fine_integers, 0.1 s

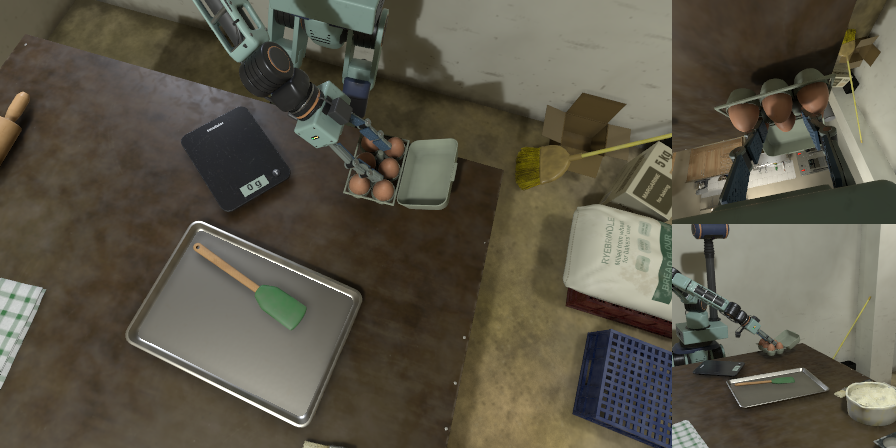R 463 274 991, -3 73 -68, -100 -4 0, 62. Camera 875 310 1732, -32 -9 -94, -31 95 1
46298,27357,99105,-17730,17124,7727,6163

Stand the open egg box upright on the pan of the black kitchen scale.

46908,22084,100085,-16590,17980,7209,5839
